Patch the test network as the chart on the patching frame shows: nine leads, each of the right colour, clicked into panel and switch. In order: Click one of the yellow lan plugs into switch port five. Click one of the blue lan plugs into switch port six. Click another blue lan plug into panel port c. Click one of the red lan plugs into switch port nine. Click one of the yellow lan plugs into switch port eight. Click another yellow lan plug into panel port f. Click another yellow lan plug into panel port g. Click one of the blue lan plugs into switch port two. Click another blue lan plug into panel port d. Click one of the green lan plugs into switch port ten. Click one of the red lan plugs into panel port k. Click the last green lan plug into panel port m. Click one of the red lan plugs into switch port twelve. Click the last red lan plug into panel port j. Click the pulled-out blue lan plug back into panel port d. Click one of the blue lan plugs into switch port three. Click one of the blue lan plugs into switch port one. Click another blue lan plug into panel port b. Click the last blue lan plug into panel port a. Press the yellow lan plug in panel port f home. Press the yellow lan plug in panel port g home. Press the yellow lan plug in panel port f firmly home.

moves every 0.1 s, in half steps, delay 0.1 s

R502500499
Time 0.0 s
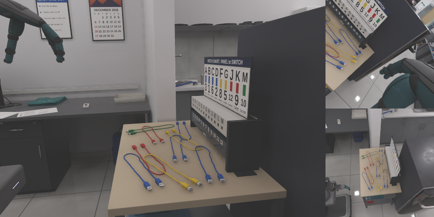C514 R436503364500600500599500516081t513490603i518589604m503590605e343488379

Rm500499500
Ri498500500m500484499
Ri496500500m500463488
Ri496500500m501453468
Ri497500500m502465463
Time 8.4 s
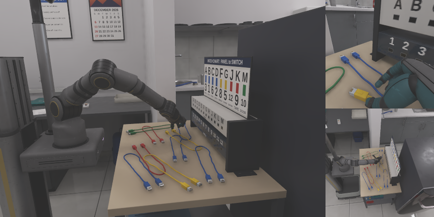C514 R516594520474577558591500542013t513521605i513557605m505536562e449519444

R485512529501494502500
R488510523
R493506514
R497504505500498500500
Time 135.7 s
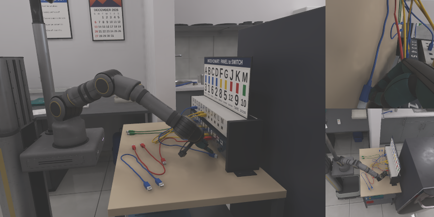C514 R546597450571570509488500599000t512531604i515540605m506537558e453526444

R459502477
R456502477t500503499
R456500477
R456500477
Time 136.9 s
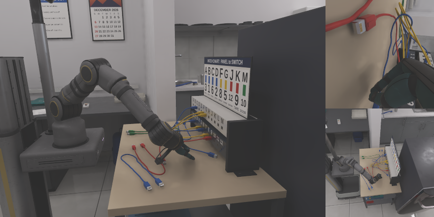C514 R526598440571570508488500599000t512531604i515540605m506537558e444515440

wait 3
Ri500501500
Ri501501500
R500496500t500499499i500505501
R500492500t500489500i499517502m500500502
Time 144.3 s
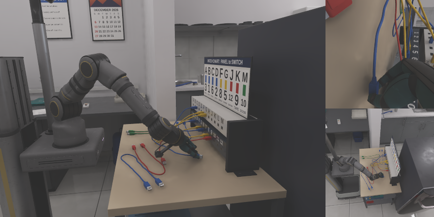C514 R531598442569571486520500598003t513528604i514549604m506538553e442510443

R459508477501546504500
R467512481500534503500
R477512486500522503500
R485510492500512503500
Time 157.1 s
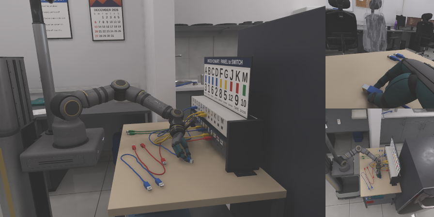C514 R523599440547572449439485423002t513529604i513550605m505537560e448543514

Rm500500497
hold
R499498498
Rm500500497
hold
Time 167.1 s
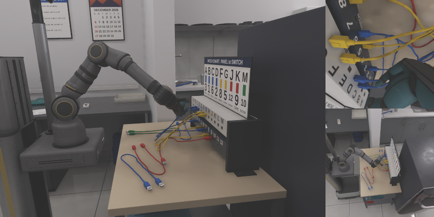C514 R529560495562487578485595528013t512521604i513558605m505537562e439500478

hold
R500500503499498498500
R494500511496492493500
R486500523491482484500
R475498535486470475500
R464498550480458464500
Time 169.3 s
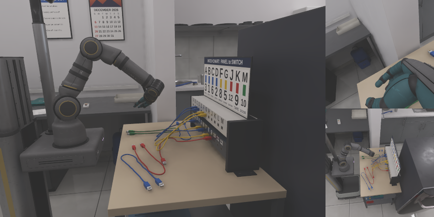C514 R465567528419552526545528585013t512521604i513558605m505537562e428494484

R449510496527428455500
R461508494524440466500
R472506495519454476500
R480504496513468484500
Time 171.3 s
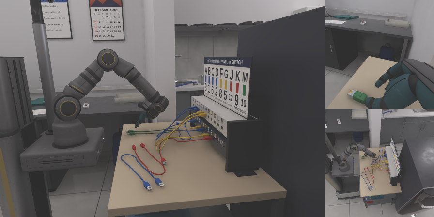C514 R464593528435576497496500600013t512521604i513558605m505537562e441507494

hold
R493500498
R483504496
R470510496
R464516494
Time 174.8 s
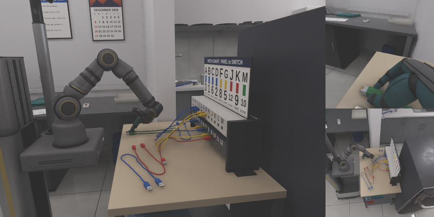C514 R457599527436577497495500600003t513528604i513550605m505537556e440506494

R497394500498506501500i502487495m500500498
R505386509500522500500m500501498
R518394518500540500500
R533414527500556500500
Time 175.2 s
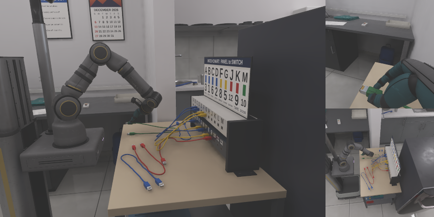C514 R457583528436577500501501600003t513528604i513550605m506538553e430497488

R542432533500566500500
R546446535500570500500
R546452535502570499500
R548454535502570499500
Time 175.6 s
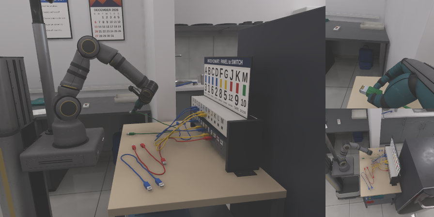C514 R462573533439577519531501595003t513528604i513550605m506538553e424492484

R548454535502570499500
R547454536502572499500
R545454537500572500500
R544454536500572500500
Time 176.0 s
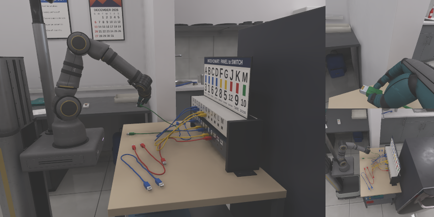C514 R471565540453577543568501574003t513528604i513550605m506538553e414488479

R544454536500570497500
R545458527500572497500
R547464515500572497500
R552476484500572497500
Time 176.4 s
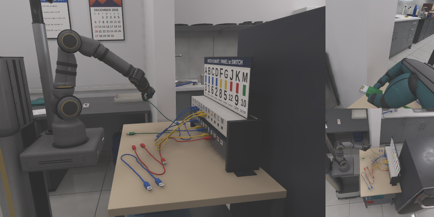C514 R478559546470577556588501547003t512528604i513550605m506538553e408487476

R555490453500570497500
R559506418499568498500
R559518394500566500500
R559526378500564500500
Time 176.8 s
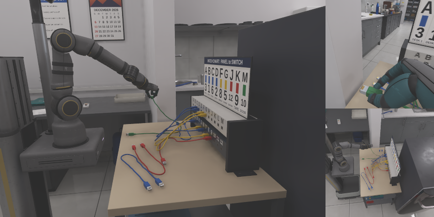C514 R488557539496578563600500506003t512528604i513550605m506538553e403486472

R559530373500562500500
R559532370499562498500
R559534370499562498500
R559534370499562498500
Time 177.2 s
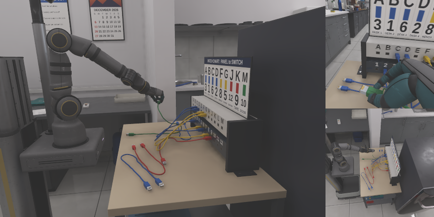C514 R497561522515577562597500476003t512528604i513550605m506538553e402486470

R558534371499562498500
R559534370499562498500
R561532371498562501500
R561532371498564501500
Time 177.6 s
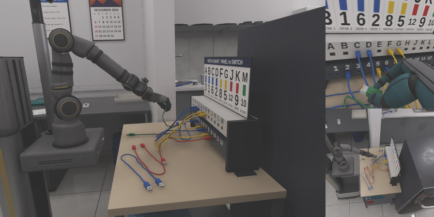C514 R506566501535577553584499446003t512528604i513550605m506538553e405486472

R559532373498564501500
R559532373500564500500
R560532374500562500500
R560532374499562498500
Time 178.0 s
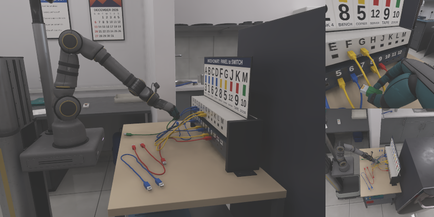C514 R516571481550578538561500420003t513528604i513550605m506538553e414488476

R562532376497562500500
R565536383497558500500e591546535
R570540395500554500500
R571544423500540500500
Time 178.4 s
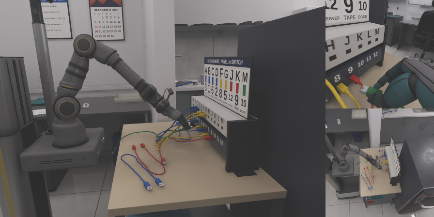C514 R526576461560578519531499405003t513528604i513550605m506538553e427493481

R569546451500528500500
R559542476t503514495
R545534491
R527520498
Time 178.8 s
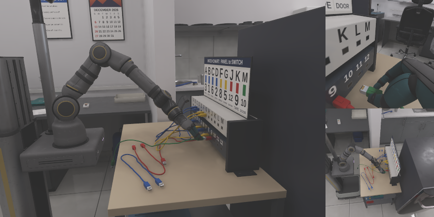C514 R537583450562578508513500401003t513528604i513550605m506538553e440502483

hold
hold
hold
hold
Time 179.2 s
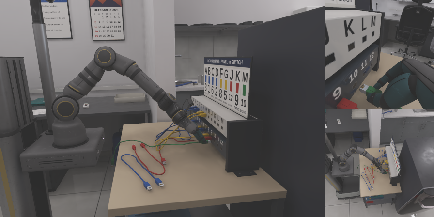C514 R540586450562578507512500401003t514528604i513550605m506538553e443505483

Rt500514495
R500500500
hold
hold
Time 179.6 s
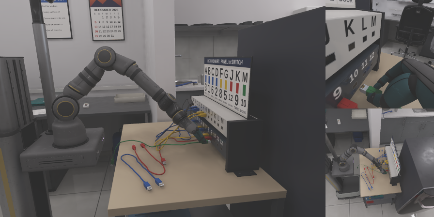C514 R540586450562578507512500401003t514528604i513550605m506538553e443505483

hold
hold
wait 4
R504500499497498500500
R507500499494496500500
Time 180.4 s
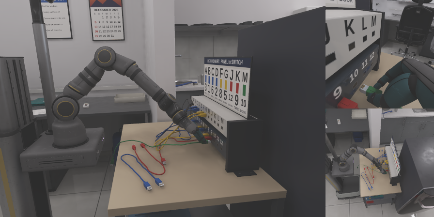C514 R540586450562578507512500401003t514528604i513550605m506538553e443505483

R513500500490494501500
R513502500490492501500
R514502498490492501500
R513502500
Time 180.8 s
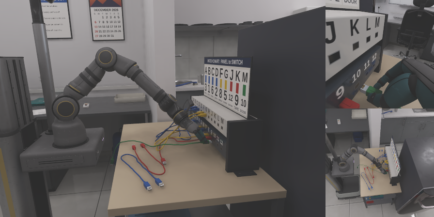C514 R541586450562578506515496401003t514528604i513550605m506538553e444506484

R513500500t499513495
R513498500
R511498501502502499500
R510500502504504499500
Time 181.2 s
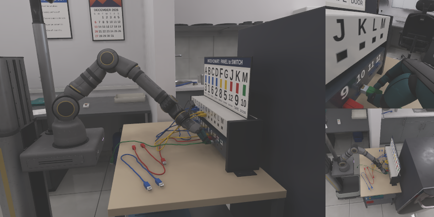C514 R543586450562579505517493402003t513528604i513550605m506538553e445507485

R507500502506506500500
R508500503507508502500
R510500502507508502500
R511502504506508500500
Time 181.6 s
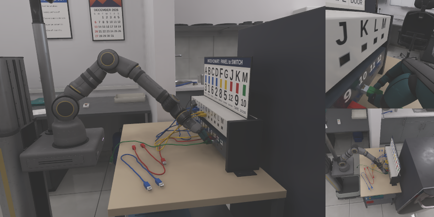C514 R544586450562578505514495401003t512528604i513550605m506538553e446508484

R511502504506506500500
R511502504
R511500504503502500500
Rt504512496i503486495
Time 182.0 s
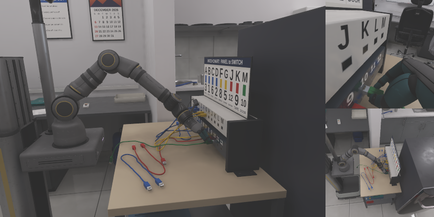C514 R545586450562579505510498401003t511529603i513550605m506538553e447508482

hold
hold
hold
hold
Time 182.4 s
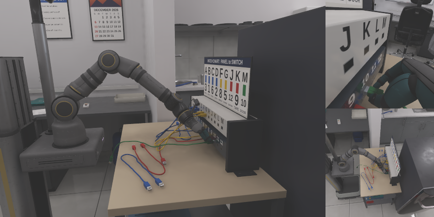C514 R546586450561579505510499400003t512529603i515550605m506538553e447508482

hold
R507502505502502499500t505522491i503476489m500500501
R507502505504506499500t507533482i506466479
R508504506506510500500t507534480i507465477
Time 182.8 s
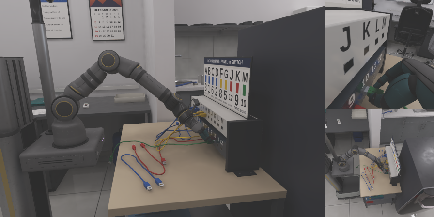C514 R546586450562579505509499400002t512529603i514550605m506538553e447508482

R511504506508510501500t508535480i508465477
R514504507508510501500m500500499
R515504508508510501500
R517504507506510500500
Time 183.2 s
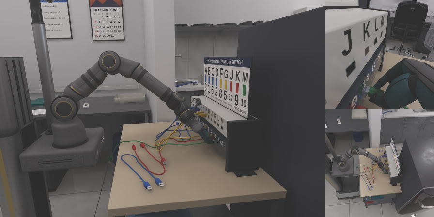C514 R546586451562579504503503400001t511530603i513550605m506538553e448509481

R519504507506508500500
R521504509507508499500
R523504509508506501500
R523506509508506501500t508534480
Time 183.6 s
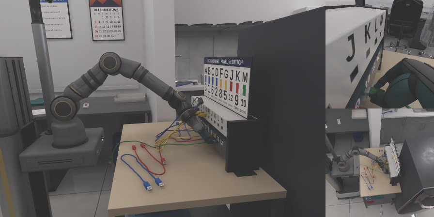C514 R547586451562579503497506400001t510530603i513550605m506538552e449510480

R519504510508506501500
R519506510507506499500
hold
hold
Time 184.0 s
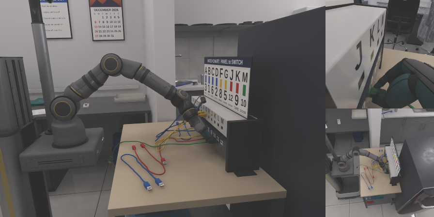C514 R548586451562579503493509401000t506532602i513550605m506538552e451512479

hold
hold
R509508508t506518493i504479491
R504508507t501500500i500499500
Rt500499500i500501500
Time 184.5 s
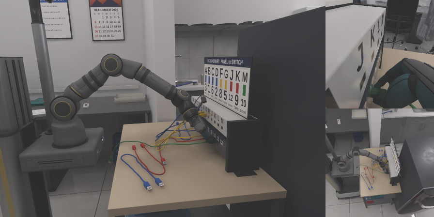C514 R549586451562579503492510401000t505532602i513552605m506538552e451512479

R504504505t500498500
R487490500t500497500i500499499
R469468495t500497500i500500499
R452432491t503493501i500503499m500499504
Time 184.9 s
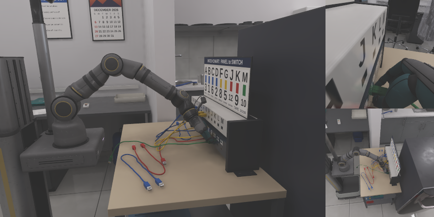C514 R548585452562578504493510401005t505529602i512556605m506538552e449510479

R446400489t505493502m500499505
R457386490t505494502i500502500m500500505
R472390492t504497501m500500505
R486412496m500500502
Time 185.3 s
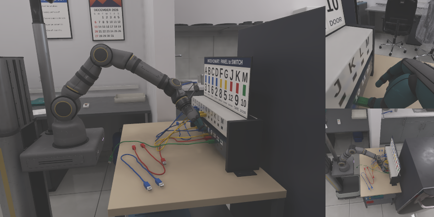C514 R541571451562578504493510401012t510523604i513558605m506537557e441502477

R495434497i500499500m500500502
R499460498m500500502
hold
hold
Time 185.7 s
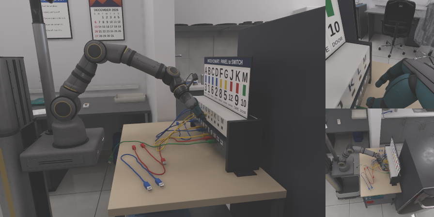C514 R540561450562578504493510401012t512522604i513558605m506537561e436498475

Rm500500502
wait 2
R499498498498498501500
R496494493496490501500
R491488484489476499500
